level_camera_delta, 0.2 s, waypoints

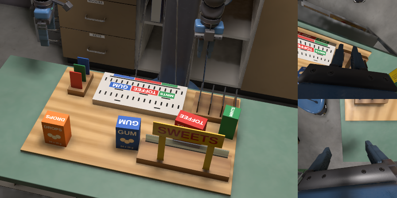R -317 923 1263, 0 100 -1, -4 -1 -100, 94. L 240 931 1198, -2 100 -8, 100 2 -4, 24. Base. Camera 1078, 3 70 72, 100 -5 0

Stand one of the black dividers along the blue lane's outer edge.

R502501495501500500500 L502503495501500500500 B523526475
